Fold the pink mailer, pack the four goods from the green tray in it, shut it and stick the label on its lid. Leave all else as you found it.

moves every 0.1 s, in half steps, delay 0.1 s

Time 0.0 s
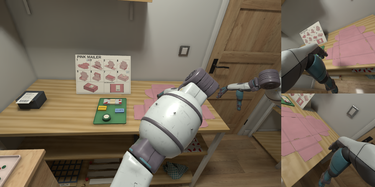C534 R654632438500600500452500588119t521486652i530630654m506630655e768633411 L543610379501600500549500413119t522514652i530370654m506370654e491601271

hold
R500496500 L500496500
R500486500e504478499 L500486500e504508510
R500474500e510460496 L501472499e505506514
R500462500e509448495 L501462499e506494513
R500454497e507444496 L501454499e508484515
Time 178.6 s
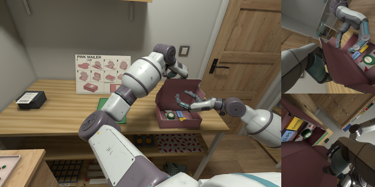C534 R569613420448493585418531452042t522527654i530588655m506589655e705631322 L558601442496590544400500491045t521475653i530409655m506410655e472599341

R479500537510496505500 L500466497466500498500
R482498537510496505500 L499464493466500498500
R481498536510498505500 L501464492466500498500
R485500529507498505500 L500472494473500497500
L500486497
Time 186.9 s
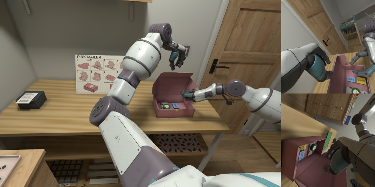C534 R584619435462544581414516451030t521533653i530584655m506583655e712604338 L558581449517598513428522434030t522467653i530417655m506417655e477594346

R523506501465516494500 L503504492503472476500
R524504500465514494500 L505504490503472476500
R526504499465514494500e497470518 L505502490503472476500
R526504499465516494500 L506504492503472476500e488542471
R524506500465516494500 L506504492504472478500
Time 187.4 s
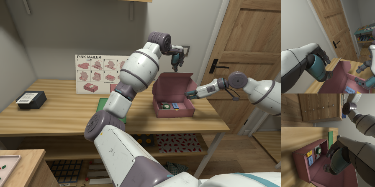C534 R592621434475570567409506460030t521533653i530584655m506583655e712597342 L560580447534591522455537419030t522467653i530416654m506417654e473606339

R523508501465514494500 L506506492504472478500
R522510504465514494500 L506504492506472476500
R521514506465516494500 L506504492504472475500
R516520510464514492500 L508504491503472476500
R512530513464514492500 L506504492504472478500
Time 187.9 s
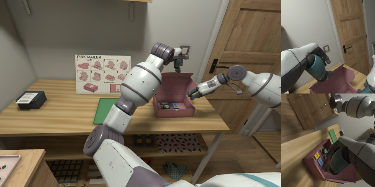C534 R598625434488589544404500472030t521533653i530584655m506583655e707594347 L562581445545582536486546412030t522467653i530416654m506417654e476619332

R507540520464514492500 L506506492504472478500
R501550526465512491500 L506506492506472476500
R499540523473510494500e460496527 L506504495505478482500
R499520511 L503502497
R501502501499502499500
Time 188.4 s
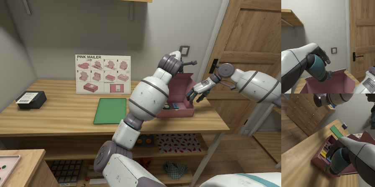C534 R599635438496599517402499482030t521533653i529584655m506583655e698593354 L563582444550571550515550414030t522467653i530416654m506417654e484631327

L503500497500500500500
hold
hold
hold
R491522508500506500500t500501500i500499500m500499500 L500502484503502500500t500499500i500501500m500502500
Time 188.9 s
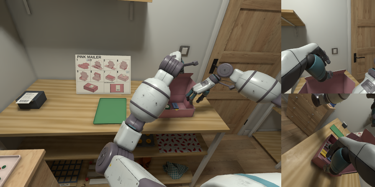C534 R600635437497598517402500483030t521533653i530584655m506583655e698593354 L564582444550571550515550415030t522467653i530416654m506417654e484631327

R485544513500512500500 L501506467507504502500m500501500
R487562509500510500500 L500510460510504502500t500493499i500504499m500502499
R494560505t500502500i500497500m500498500 L499508463510506502500t500499500i500502500m500501500
R500542500t500505500i500494500m500495500 L499508463510506502500t500496499i500503499m500502499
Rt500505500i500494500m500495500 L499508463510506499500t500502501i500499501m500500501
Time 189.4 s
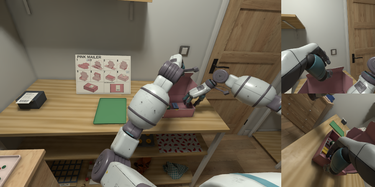C534 R598648439498599517401500489026t522534653i529581655m506581655e695599353 L564583436551568553511556418024t522464652i530419654m506419654e480636319

R500498500t500505500i500494500m500495500 L501508462510506499500t500499500i500501500m499500500
Rt500505500i500494500m500495500 L499508463510504502500t500494499i500503500m500501500
Rt500505500i500494500m500495500 L499508463510504502500t500501500i500499500m500499500e478512466
Rt500505500i500493500m500495500 L501508465508506501500i500498501
Rt500505500i500493500m500495500 L500506479
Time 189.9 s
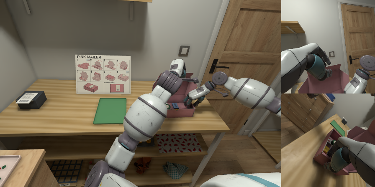C534 R598648439498598517401500489010t522542654i529572655m506573655e695599353 L564585426552563557507563423022t522462652i530420654m506419654e475640309

R500500494t499500500i500498500m500495500
R503502473i500499499m500497500 L501500501
R506502449t501514496i500489496m500497498e537500478
R505500437t503527490i500482493m500494496e544498472
R505498434499500501500t505535486i499476490m501492495e543500470
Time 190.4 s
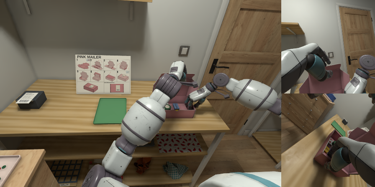C534 R598648432499598518401501489005t521543654i530569655m506568654e702599349 L564585424553563557506564424026t521465653i530418655m506418654e475641309

R504500432t504533486
R504502438i497475489
R502500463m500494497 L500500500
R502500487
hold
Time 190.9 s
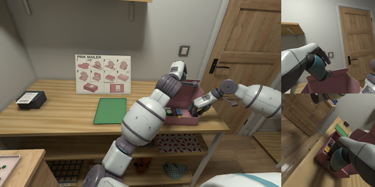C534 R599648419498598517401500489003t520545653i526569655m506568653e709600343 L564585424553562557506564424026t521465653i530418655m506418654e475641308

R499500501
hold
hold
R499498499
R499496499
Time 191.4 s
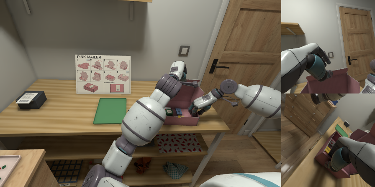C534 R599648419498599517401500489003t520545653i525569655m506568653e709600343 L564585424553563557506564424026t521465653i530418655m506418654e475641308

hold
hold
hold
L502518514506508500500
L504536529510516499500
L502546538507512499500
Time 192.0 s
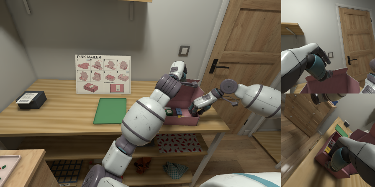C534 R599648418498599517401500489003t520545653i525569655m506568653e709600343 L565588426555561557503566425026t522465653i530418655m506418654e473640307

L499542538
L501526523
L501508507
hold
Lt500500501i500504499m500501500
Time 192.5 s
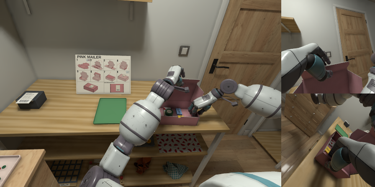C534 R599648419498599517401500489003t520545653i525569655m506568653e709600343 L565594432557560556501568426026t522465653i530418655m506418654e473641307

R500500500 Lt500496500i500507499m500505500
Ri503475489m500494498
Lt500495500i500504500m500505500
Lt500496500i500504500m500505500
Ri495477490 Lt500497500i500504500m500505500
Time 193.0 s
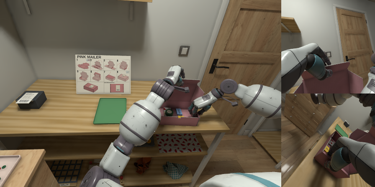C534 R599648419498599517401500489003t524544653i534568655m505567654e709600343 L565594432557560556501568426015t522460653i530425654m506424654e473641307

Lt500496500i500504500m500505500
Lt500496500i500504500m500505500
Lt500496500i500504500m500505500
Lt500495500i500505500m500505500
Lt500495500i500505500m500505500
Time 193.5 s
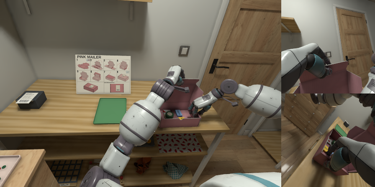C534 R599648419498598517401500489003t525544654i537567655m505568654e709600343 L565594432557560556501568426003t522456653i530432655m506432655e473641307

Lt500494498i500503499m500501499
Lt502483493i500510495m500503497
Lt503473488i499517491m501506495
Lt503472487i499519491m501507496
Lt503472488m501507497
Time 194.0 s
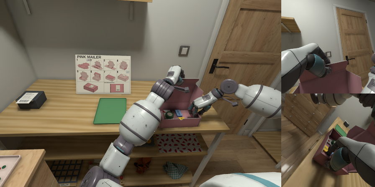C534 R599648419498598517401500489003t525544654i537567655m505568654e709600343 L565595432557560556501568426000t522452652i529433654m506436652e473641307

L500500500503500500500m500507497
L500508503516500500500i499520491
Rt500533486i492477489m501493496 L501516507528500502500
L500524516530500500500
L501528526526500499500
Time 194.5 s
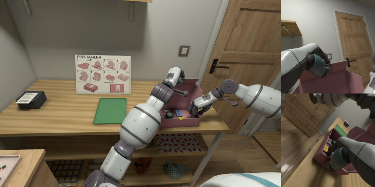C534 R599648418498598517401500489003t523545653i533568655m506569654e709600343 L565596433557552564501577436000t522451652i531433654m506436653e475645302

L504532534523500501500
L504536534520502501500
L505538530518502500500
L504538523513500499500t502480492i498514494m501507497
L505534512506500500500t501493498i499505498m500503499
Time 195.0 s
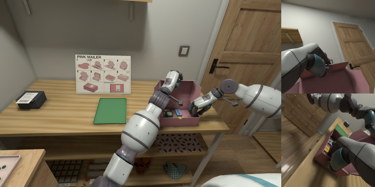C534 R599648418498599517401500489003t522545653i531568655m506569654e709600343 L564601441557539572501588453000t521451652i531434654m506433653e479649300

L505530503t501500500i500499500m500501500
L504528499496500501500t501500500i501498500
L504530499494500500500i501499500
L506532500m500505498
L505536503494502500500t501501500i500499500m500506497
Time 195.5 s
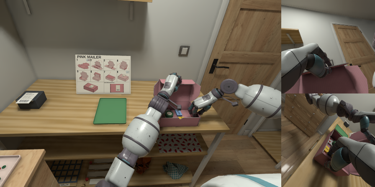C534 R599648418498599517401500489003t522545653i531568655m506569654e709600343 L564606440557537573501589454005t521453653i531432654m505424657e480651298

L507538505t501505499i500494500m501505496
L505538506492500499500t501510500i500488500m501504495
Rt504532486 L507532505t501514499i499488500m501504494
L506518500t501512500m501507494
L504496486493502501500t500505500i499498500m501508495
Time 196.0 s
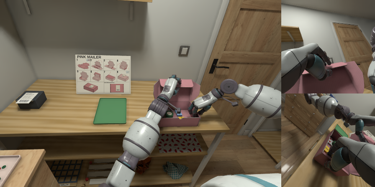C534 R599648418498599517401500489003t522545653i531568655m506569654e709600343 L565611441557539573501588453028t522466652i530420654m506414655e481652297

L499476469490502501500t500499501i500499501m500503499
L500462460490500501500t500491500i500502500
L498456459490500501500
L499446463489500499500t500497499i500501499m500500501
L499438463487500498500t500505500i500496500m500498501
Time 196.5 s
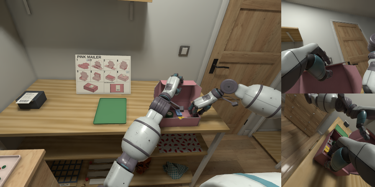C534 R599648418498599517401500489003t522545653i531568655m506569654e709600343 L565603432557544570500584446022t522462652i530420654m506417653e477651295

L499440450489500499500t499508501i500494501m500497501
L498448440490500501500t500507501e475486496
L500470457493500501500t500504501i500497500e480490496
L500488484m500499500e492494499
L500502500e497500500
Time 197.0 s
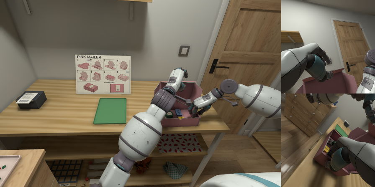C534 R599648418498598517401500489003t522545653i531568655m506569654e709600343 L565591420557549566501579439035t521470653i530414655m506414655e474648295

Le499500499
hold
hold
Rt503525491i498481492m500494498 L486500496498506510500
Rt501509498i499493498m500498500 L473498494495512518500
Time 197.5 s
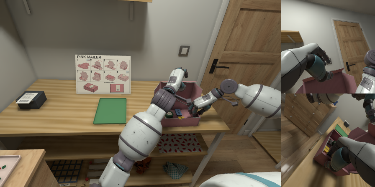C534 R599648418498599517401500489003t522545653i531568655m506569654e709600343 L565591420557550565500579439036t521470654i530414654m506414655e471646295

Rt500499500i501500500m500501500 L464494492494516521500
Ri501501500 L465496491494516521500
Rt500500499m500501499 L468496491493516522500
Ri500501500m500501500 L468496491493516522500
R500498500t500498500i500503500m500503500 L465496494493516522500
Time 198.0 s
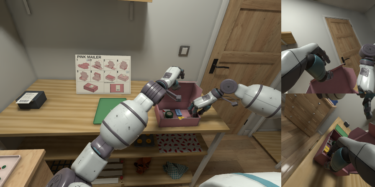C534 R599648418498599517401500489008t522542653i531570656m506570654e709600343 L556590418554564555477574437036t521470654i530414654m506414655e445620298

R501492499t500499500i500502499 L462500493493518522500
R504454496500502500500t500496500i500506499m500505500 L461500492493518519500
R512418495500502503500t500499500i499503499m500502500 L459500493493518519500t500501500i500499500m500499500
R521412497499506514500t500497500i499505500m500505501 L459500493492518518500t500504500i500496500m500496500
R533436498498510525500t500495500i499506500m500507500e546490465 L459502496490520516500
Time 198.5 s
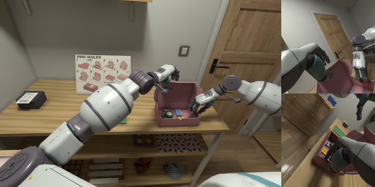C534 R600636418496598517401498490016t522539653i530576655m506575654e712596342 L546591415548576543454564438037t521471654i530413654m506413655e432595297

R541454501498512531500t500491500i500509500m500510500 L456508499491522514500
R544462504498512534500t500490500i500509500m500510500 L452510503492524509500
R540466502498512537500t500494500m500506500 L449514505491526505500
R538466501498514537500 L447518507490526504500
R538468504496514535500 L448520511489524499500
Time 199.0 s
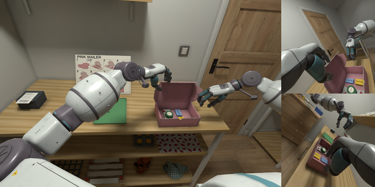C534 R609623418470594518405469501038t521529653i530587655m506587654e725598329 L533594415548583527436555446044t521474654i530410654m506410655e430592296

R539468505496514535500 L451520514488522492500
R539472511494512535500e521518457 L456522520487518488500e519524521
R533472516488510535500t500499500i500501500m500501500 L463520525485514484500e523522525
R525476528481508530500t500497500i500503500m500503500 L468520531484510482500
R516484536476506527500 L473520532483506481500
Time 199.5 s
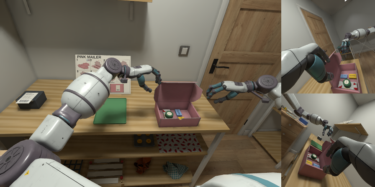C534 R618614420444582516420442514039t521528653i530587655m506588654e729603320 L522598418560579510434556451044t521474654i530410654m506410655e436598302

R512488543472502525500 L478516533484504479500
R507488544469500522500 L482516532484502479500
R507488544469500519500 L485514532484500479500
R504490544469500519500 L484512530484500479500
R504492544469500519500e462504539 L484512530486500478500
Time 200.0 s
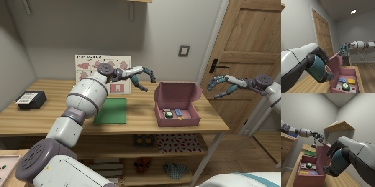C534 R620609431429570496433433533044t521526653i530590655m505590654e719608329 L517601426575566498444561444044t521474654i530410654m506410655e443605309

R503490546469498519500e464500540 L485514532486498478500
R503490546469498517500e461500540 L490514531486498478500
R497494542469498517500e457504538 L498514531484500479500
R487488543471500518500 L514508533486500481500
R474492539471500518500e445516535 L531510532487500482500
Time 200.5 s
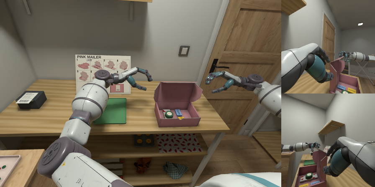C534 R619606442418553477444435551044t521526653i530590655m505590654e708608339 L515604434587549490457563436044t521474654i530410654m506410655e452610316

R442494525478500511500e442528528 L554506522492500488500e531514523
R417494512490500506500e449524521 L566500514e519508515
R436492500497500503500 L544494504
R476498497 L516498500
hold
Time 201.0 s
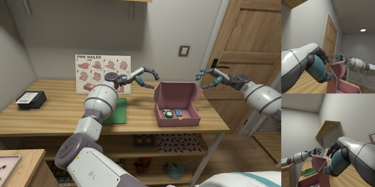C534 R605604446415542469448438559044t521526653i530590655m505590654e697613344 L526604439590542488461563433044t521474654i530410654m506410655e457612320

hold
hold
hold
hold
R500502500 L499502499
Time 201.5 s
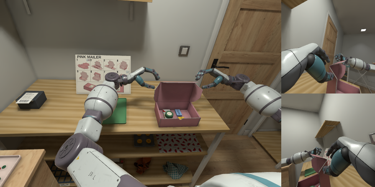C534 R605604446414542470449438559044t521526653i530590655m505590654e698613344 L526604439590542488461563433044t521474654i530410654m506410655e457612320

hold
hold
hold
R485502495 L516502500
R469504490 L531504496
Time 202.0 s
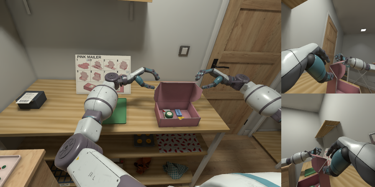C534 R605604446414542470449438559044t521526653i530590655m505590654e697613344 L526605438590542488461563433044t521474654i530410654m506410655e457613320

R462508488500502500500 L541508495
R464508486 L539506495
R466510482503500500500 L537508491501502499500
R470510478506500500500 L534512484506502500500
R484512466518500503500 L522514470517500501500
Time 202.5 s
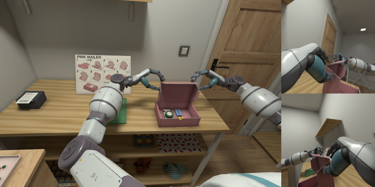C534 R596606442414543471449437559044t521526653i530590655m505590654e696617342 L536606437590542487461564434044t522474654i530410654m506410655e459616320

R496512456530500503500e518530466 L511514458531498502500e488530462
R503514452535500504500e519532462 L506514452537500502500t500499499e488532457
R504512454537500505500e514536461 L504514454538500501500e494534460
R503518455537500505500e507540459 L506520455538500501500i500501500
R501520456537500505500e504538459 L504522456537500502500
